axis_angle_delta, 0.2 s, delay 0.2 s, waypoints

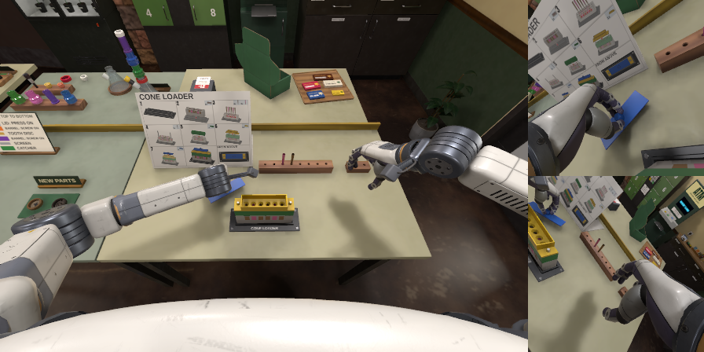R 469 -268 215, 0 0 -100, 90 43 0, 59, tips 15 10 124, 24 84 126, 6 84 126, -10 40 66, -22 39 59. L 534 136 50, 0 0 -100, -97 -26 0, 9, tips 15 -34 124, 24 -57 125, 7 -59 125, -10 -40 60, -21 -40 55. Base. Head 0 55. Camera 122 0 706, 57 0 -82, 0 -100 0

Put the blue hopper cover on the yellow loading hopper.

right position: 0.0 0.1 0.0; rotation: -0.17 -0.09 -0.98 0.5; gripper: 5.9; thumb: 0.0 0.0 0.0; index: 0.0 0.0 0.0; middle: 0.0 0.0 0.0; ring: 0.0 0.0 0.0; little: 0.1 0.0 -0.1
left position: -1.6 -2.2 9.3; rotation: 0.00 -0.01 -1.00 12.2; gripper: 0.0; thumb: 0.1 -1.3 -0.4; index: -0.1 0.5 -0.2; middle: -0.1 0.6 -0.3; ring: 0.0 -0.1 -0.3; little: 0.0 -0.1 -0.3
base: 0.0 0.0 0.0
head: -0.1 0.0
